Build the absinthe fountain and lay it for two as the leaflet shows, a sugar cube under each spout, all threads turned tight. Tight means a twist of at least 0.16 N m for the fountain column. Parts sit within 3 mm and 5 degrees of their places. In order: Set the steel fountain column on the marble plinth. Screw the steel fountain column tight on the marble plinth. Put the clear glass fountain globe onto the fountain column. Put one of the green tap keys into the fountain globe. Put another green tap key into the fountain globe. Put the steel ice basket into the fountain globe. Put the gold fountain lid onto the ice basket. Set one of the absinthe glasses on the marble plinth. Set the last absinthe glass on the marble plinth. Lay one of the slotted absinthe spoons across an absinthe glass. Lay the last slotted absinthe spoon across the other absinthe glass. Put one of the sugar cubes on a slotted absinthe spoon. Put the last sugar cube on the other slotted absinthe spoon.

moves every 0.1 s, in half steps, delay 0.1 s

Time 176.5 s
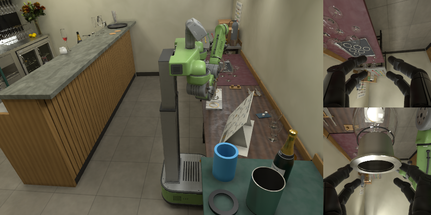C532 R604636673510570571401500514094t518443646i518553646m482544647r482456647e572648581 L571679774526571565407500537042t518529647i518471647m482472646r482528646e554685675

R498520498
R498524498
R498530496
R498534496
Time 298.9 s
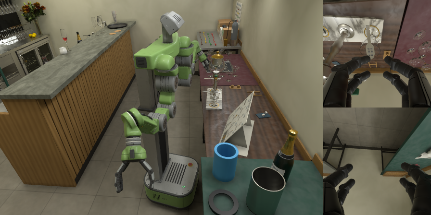C532 R458665369502571429600500503099t519442647i518558647m482558647r482442647e477668471 L598692715554583489521500598028t518522646i518478647m482478646r482521646e542667654

L536402523499500488500
L543404510499498490500
L551408496500498492500
L558412483500498492500
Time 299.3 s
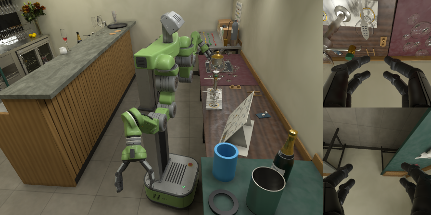C532 R458665369502571429600500503099t519442647i518558647m482558647r482442647e477668471 L606671720560579487520500598028t518522646i518478647m482478646r482522646e546654662

L562418471498496494500e530468502
L567426460e534478496
L568434449500496500500
L571440442
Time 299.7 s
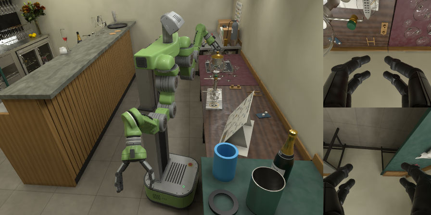C532 R458665369502571429600500503099t519442647i518558647m482558647r482442647e477668471 L619654714563576488519500598028t518522646i518478647m482478646r482522646e552646663

L569446436502496499500
L570452432501496502500
L569458430501496502500
L570464427501494502500
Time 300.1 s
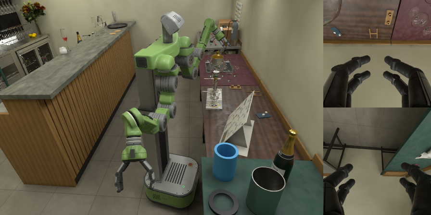C532 R458665369502571429600500503099t519442647i518558647m482558647r482442647e477668471 L635642701563577490516500599028t518522646i518478647m482478646r482522646e560641658

L569472424501492502500
L569480422501492504500
L568488420499490502500
L568498418499488502500
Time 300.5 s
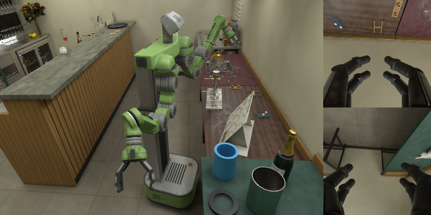C532 R458665369502571429600500503099t519442647i518558647m482558647r482442647e477668471 L650636685561579494510500599028t518522646i518478647m482478646r482522646e570638650

L565512416501486502500
L561524418501486502500
L556534419500484500500
L552544420500482500500
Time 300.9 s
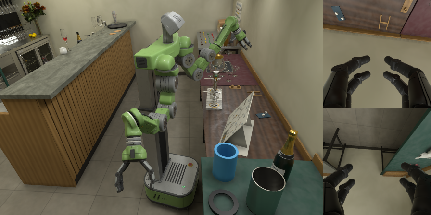C532 R458665369502571429600500503099t519442647i518558647m482558647r482442647e477668471 L665638667560580500500500600028t518522646i518478647m482478646r482522646e578640640

L546554422500484500500
L543560425499486498500
L538562424499488498500
L534564423499494496500
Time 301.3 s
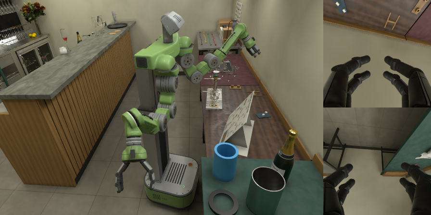C532 R458665369502571429600500503099t519442647i518558647m482558647r482442647e477668471 L676649650559580507488500599028t518522646i518478647m482478646r482522646e582649629

L528566423500500494500
L523568422500504494500
L521568421500508492500
L517568422501512489500
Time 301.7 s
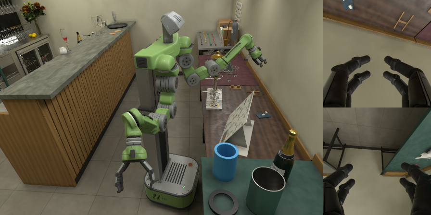C532 R458665369502571429600500503099t519442647i518558647m482558647r482442647e477668471 L683664633562578508486500599028t518522646i518478647m482478646r482522646e582659620

L511570422501516489500
L507570423500522487500
L505572424498526486500
L502574427498530486500
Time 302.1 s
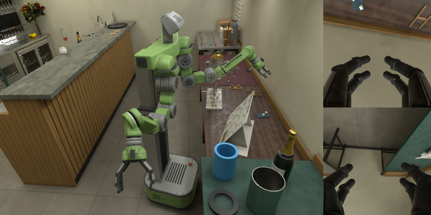C532 R458666369502571429600500503099t519442647i518558647m482558647r482442647e477668471 L686679615568573502498500600028t518522646i518478647m482478646r482522646e577672614

L497580434499532488500
L498588442497534488500
L497594453495538491500
L495598460496540493500
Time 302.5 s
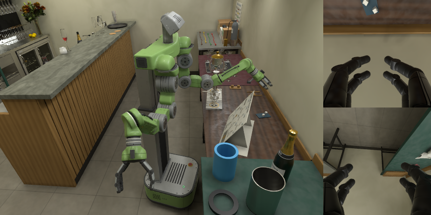C532 R458666369502571429600500503099t519442647i518558647m482558647r482442647e477668471 L686696600573567485521500598028t518522646i518478647m482478646r482522646e570684612

L494600471498542494500
L492602479499542496500
L490596488498540499500
L492588494498536501500
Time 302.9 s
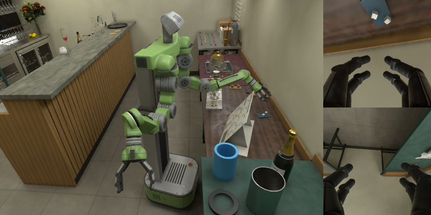C532 R458666369502571429600500503099t519442647i518558647m482558647r482442647e477668471 L685717591567564462549500587028t518522646i518478647m482478646r482522646e567692614

L492572500500530500500
L492556502500524500500
L495538504500516500500
L497524503501510502500
